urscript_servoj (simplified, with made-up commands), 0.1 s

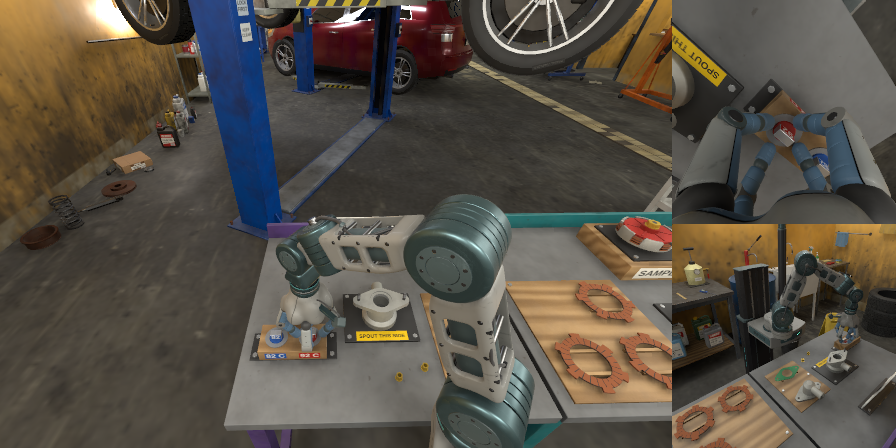R joints 25 -76 15 112 0 53 -38, 433 205 923, 0 0 -100, 2 100 0, 40, tips 0 -30 157, 29 0 157, 0 29 157, -29 0 157. Torso joints 572. Base. Camera 26 160 1557, 79 -3 -61, -4 -100 0
servoj([0.4307, -1.3241, 0.2604, 1.9549, 0.0045, 0.9268, -0.6621])
rq_move(191)
set_thumb([0.000, -0.030, 0.157])
set_index([0.029, 0.000, 0.157])
set_middle([0.000, 0.029, 0.157])
set_ring([-0.029, 0.000, 0.157])
set_torso([0.572])
set_base([0.000, 0.000, 0.0000])

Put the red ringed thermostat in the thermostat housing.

rq_move(205)
set_thumb([0.000, -0.025, 0.157])
set_index([0.024, 0.000, 0.157])
set_middle([0.000, 0.024, 0.157])
set_ring([-0.024, 0.000, 0.157])
set_base([0.000, 0.000, -0.0003])
